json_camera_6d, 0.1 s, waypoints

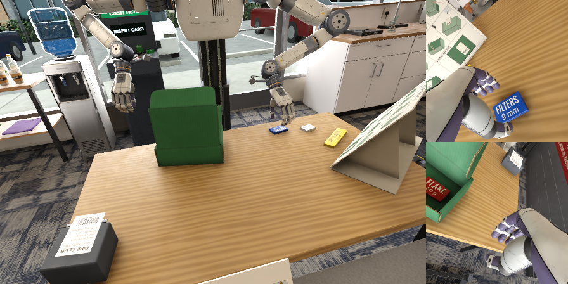R -341 -147 957, 7 80 60, 0 60 -80, 29, tips 15 25 124, 21 69 125, 4 69 126, -12 69 121, -27 71 109. L 292 -101 1016, 7 85 52, -42 -45 79, 65, tips 15 -7 124, 21 -87 125, 4 -87 125, -12 -87 122, -28 -90 109. Base. Camera 528, -7 -85 -53
{"right": {"position": [-0.341, -0.147, 0.957], "rotation": [0.998, -0.055, -0.042, 0.000, 0.603, -0.798], "gripper": 0.029, "thumb": [0.015, 0.025, 0.124], "index": [0.021, 0.069, 0.125], "middle": [0.004, 0.069, 0.126], "ring": [-0.012, 0.069, 0.121], "little": [-0.027, 0.071, 0.109]}, "left": {"position": [0.292, -0.101, 1.016], "rotation": [-0.904, 0.275, -0.327, -0.421, -0.452, 0.786], "gripper": 0.065, "thumb": [0.015, -0.007, 0.124], "index": [0.021, -0.087, 0.125], "middle": [0.004, -0.087, 0.125], "ring": [-0.012, -0.087, 0.122], "little": [-0.028, -0.090, 0.109]}, "base": [0.000, 0.000, 0.000]}

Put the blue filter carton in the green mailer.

{"right": {"position": [-0.342, -0.146, 0.956], "rotation": [0.998, -0.053, -0.044, -0.003, 0.606, -0.796], "gripper": 0.029, "thumb": [0.015, 0.025, 0.125], "index": [0.021, 0.068, 0.126], "middle": [0.004, 0.069, 0.126], "ring": [-0.012, 0.070, 0.121], "little": [-0.027, 0.070, 0.109]}, "left": {"position": [0.291, -0.101, 1.016], "rotation": [-0.906, 0.277, -0.319, -0.416, -0.453, 0.788], "gripper": 0.066, "thumb": [0.015, -0.007, 0.124], "index": [0.021, -0.087, 0.125], "middle": [0.004, -0.088, 0.125], "ring": [-0.012, -0.087, 0.122], "little": [-0.028, -0.090, 0.109]}, "base": [0.000, 0.000, 0.000]}
